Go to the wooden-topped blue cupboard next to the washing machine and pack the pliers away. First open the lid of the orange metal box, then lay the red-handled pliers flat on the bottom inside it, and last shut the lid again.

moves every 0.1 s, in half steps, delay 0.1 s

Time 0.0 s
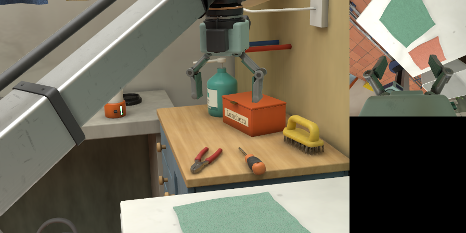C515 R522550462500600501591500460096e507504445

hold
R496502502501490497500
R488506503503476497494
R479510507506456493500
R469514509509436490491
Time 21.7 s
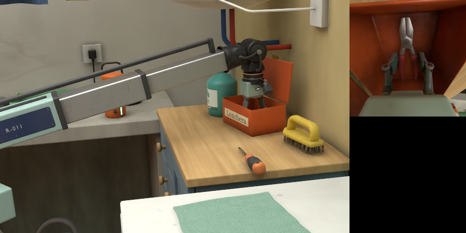C515 R559613637500600500407500462056e535561630

R500498500
R500482500
R502462501501500496500
R503446503506500487500
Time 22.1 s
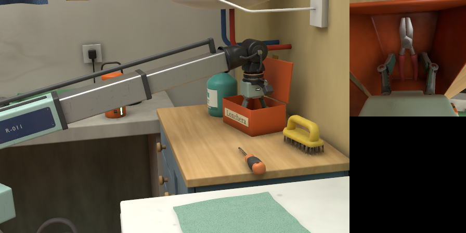C515 R559613637500600500407500462062e536561630

R503440505511500474500
R503444505514500465500
R503450505515500461500
R504454506518500459500
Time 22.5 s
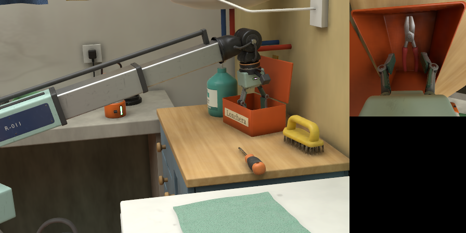C515 R559604638509600504408510462062e529552628

R504454506518500459500
R503452503518500459500
R501452503518500459500
R499446502518500459500
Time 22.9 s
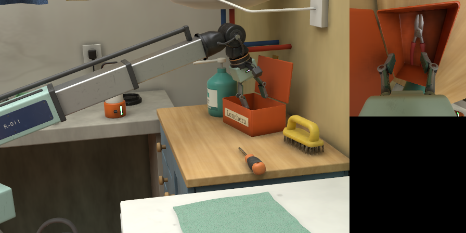C515 R560595639535592515414538465062e517549623

R502444501516500457500
R506438502516500459500
R511430504516500459500
R522414509518500459500
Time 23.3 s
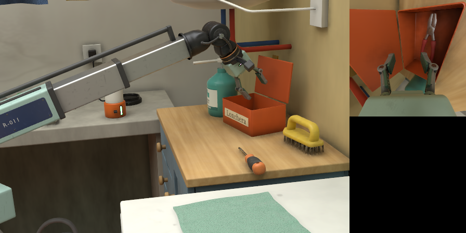C515 R560587639554581523425559469062e505548619

R529404514517500461500
R531412514515500467500
R526432511510500476500
R516460508505500485500
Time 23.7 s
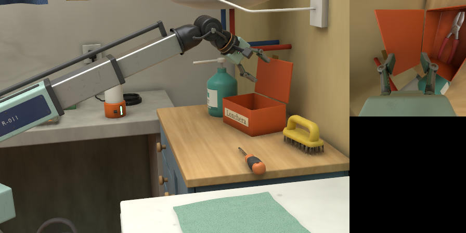C515 R565570641573562530443579477062e501543617

R508480503
hold
hold
hold
